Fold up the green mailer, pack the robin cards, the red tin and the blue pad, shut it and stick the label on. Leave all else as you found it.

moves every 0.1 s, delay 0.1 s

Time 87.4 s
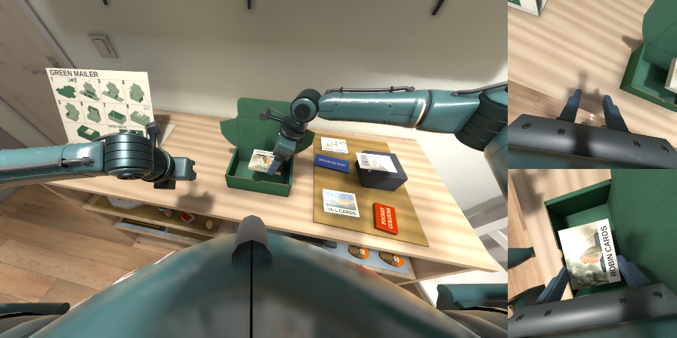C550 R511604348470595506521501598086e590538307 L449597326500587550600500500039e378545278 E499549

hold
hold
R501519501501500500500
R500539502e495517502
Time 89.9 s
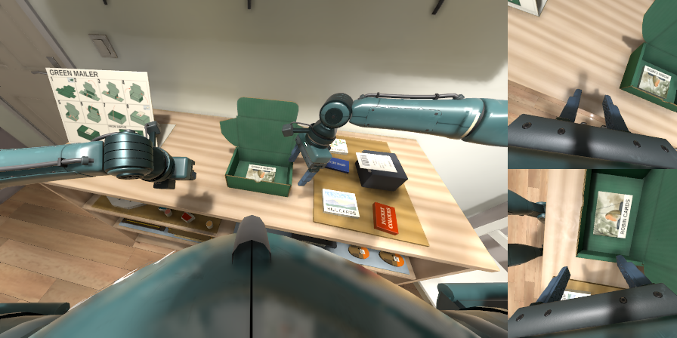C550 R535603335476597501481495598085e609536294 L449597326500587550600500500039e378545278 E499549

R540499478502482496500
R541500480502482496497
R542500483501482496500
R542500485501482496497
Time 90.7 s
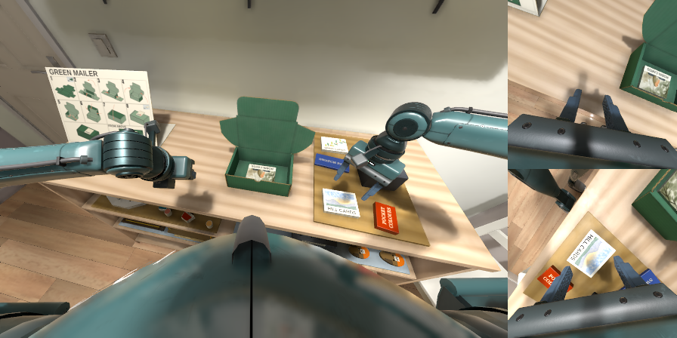C550 R574603319490599498430495571076e630535264 L449597327500587550600500500039e378545278 E499549

R544500491502481496500
R544500491502482496500
R545499490502482496500
R541499491502483496500
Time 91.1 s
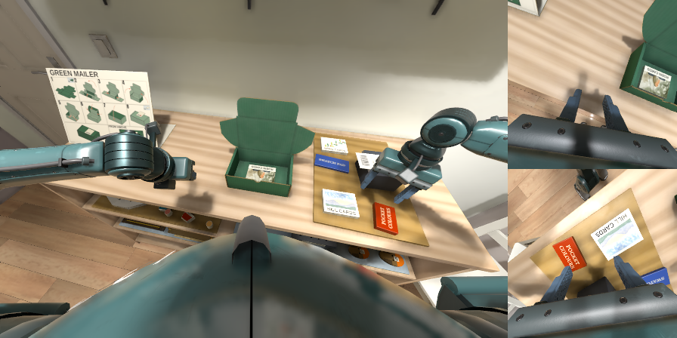C550 R591603315496600499415497552076e633537253 L449597327500587550600500500039e378545278 E499549

R525500494501489497500
hold
hold
hold
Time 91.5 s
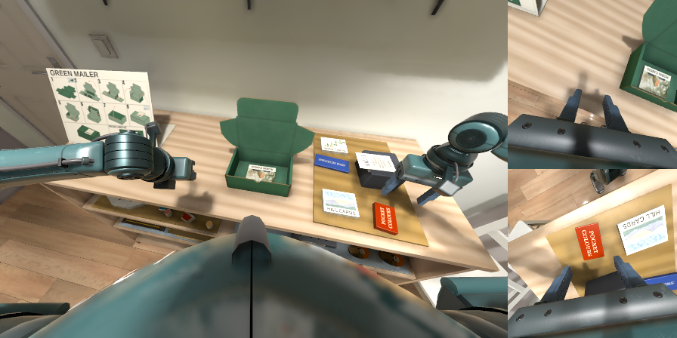C550 R603603313500600500407500537076e634538245 L449597327500587550600500500039e378545278 E499549

R500500500
hold
R499509497
R496526490
R495538486
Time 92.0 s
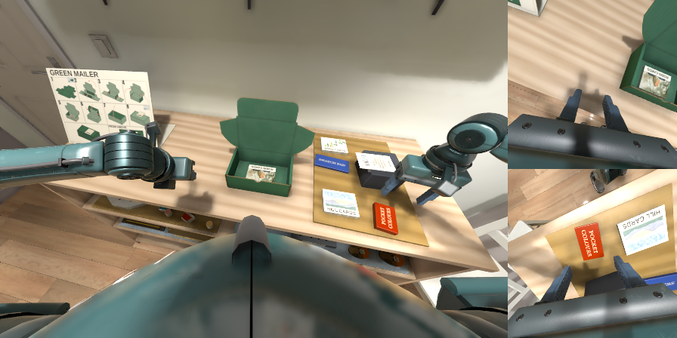C550 R602604312500600500407500537076e634538245 L449597326500587550600500500039e378545278 E499549

R496541488
R498536493
R499527497
R499517499
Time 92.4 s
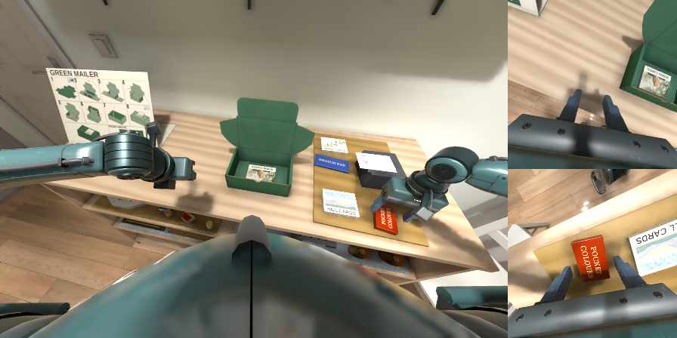C550 R601621308500600500407500538076e634540246 L449597326500587550600500500039e378545278 E499549

hold
R500501500
hold
R500500500500500500497
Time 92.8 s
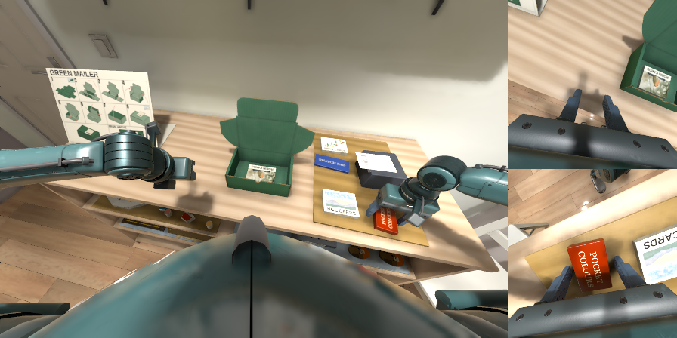C550 R601625307500600500407500538076e634541247 L449597327500587550600500500039e378545278 E499549

hold
R500500500500500500497
hold
R500500500500500500497
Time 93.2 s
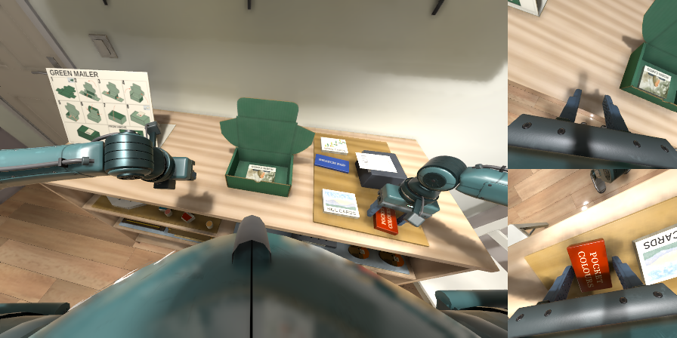C550 R601625307500600500407500538071e634541247 L449597326500587550600500500039e378545278 E499549

hold
R500500500500500500497
hold
R500500500500500500497
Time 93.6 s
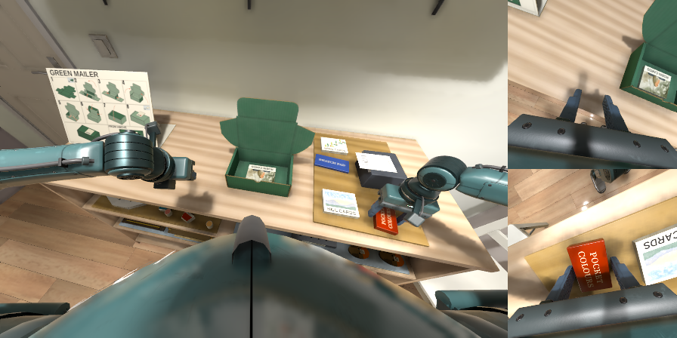C550 R601625307500600500407500538065e634541247 L449597326500587550600500500039e378545278 E499549

hold
R500500500500500500497
hold
R500500500500500500497
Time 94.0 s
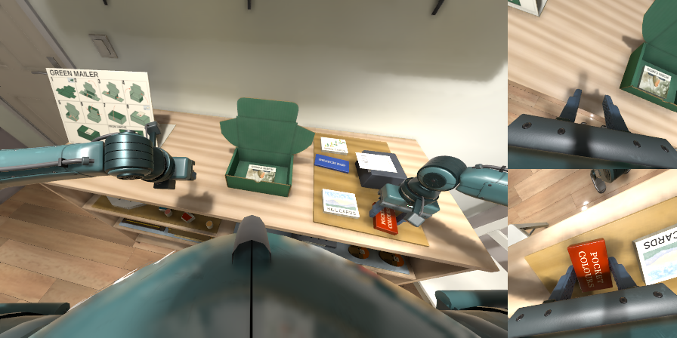C550 R601625307500600500407500538057e634541247 L449597326500587550600500500039e378545278 E499549

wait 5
R500484500
R500468501
R499459501500501500500
R497457502500502500500
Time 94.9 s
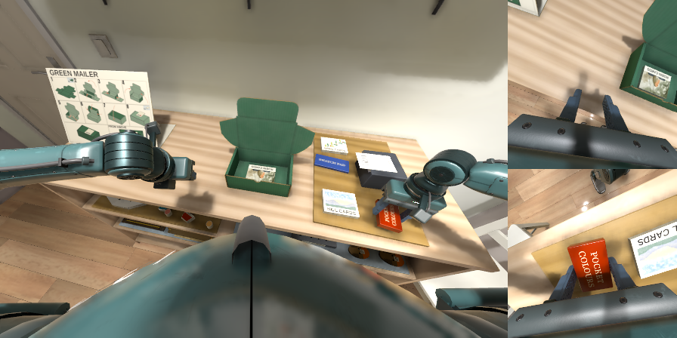C550 R601619307500600500407500538057e634540245 L449597326500587550600500500039e378545278 E499550

R487465506500505500500
R477477510499510500500
R466489515500514500500e495493534 Le499500500
R459497518500517500500
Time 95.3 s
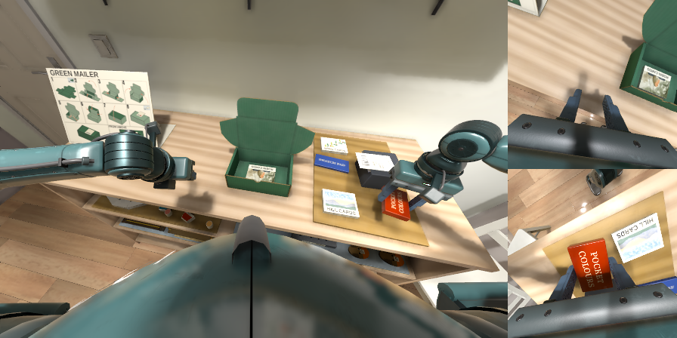C550 R595604310500600500411500545057e634539247 L449597327500587550600500500039e378545279 E499549

R456500519500519500500
R455502518500519500500
R455501518501519500500
R455501518501519500500e476494545
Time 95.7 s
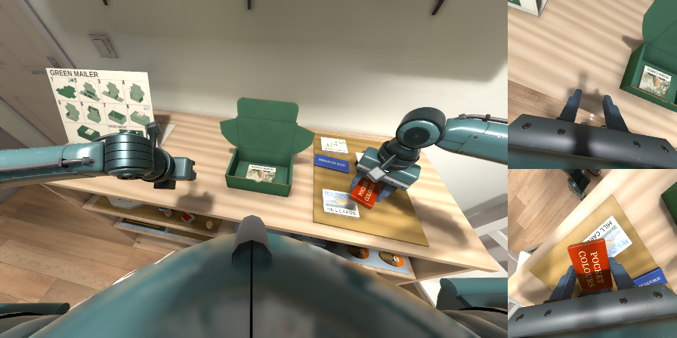C550 R576603318500600499426500567057e629536266 L449597326500587550600500500039e378545278 E499549

R455501519501519500500
R456500519501519500500
R456501518500519500500
R455501519500519500500
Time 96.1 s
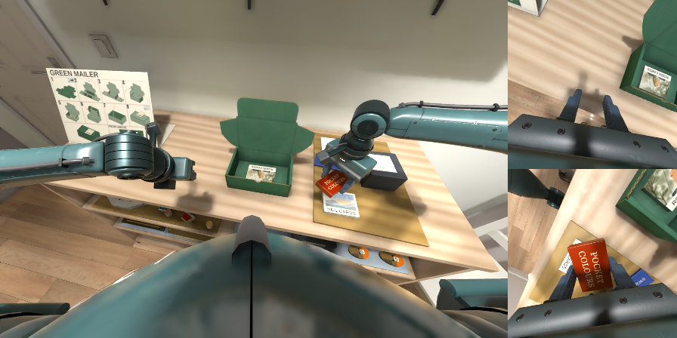C550 R557604326500600500448500586057e618534285 L449597326500587550600500500039e378545278 E499549

R455500519501519500500e464499533
R455500518501519500500e462497530
R456500518501519500500e460498527
R456501519501519500500
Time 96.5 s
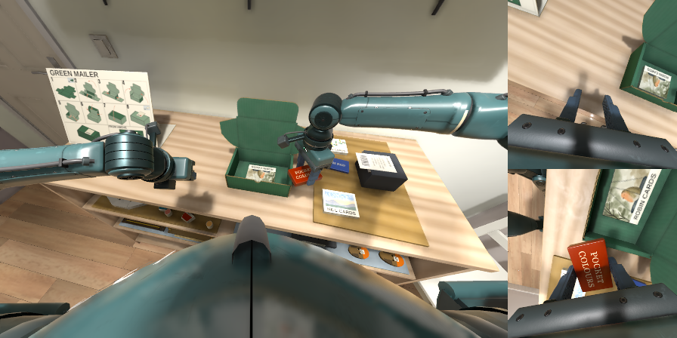C550 R534604335500600499478501598057e597534303 L449597326500587550600500500039e378545278 E499549

R455501519501519500500
R455500518500519500500
R455500518500518500500
R459501517501517501500
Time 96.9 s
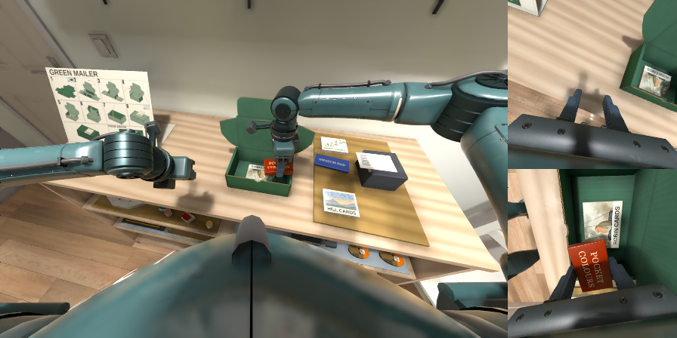C550 R515604343500600499507501600057e577536311 L449597326500587550600500500039e378545278 E499549

R474500511501511501500e474501506
Re491498502
hold
hold
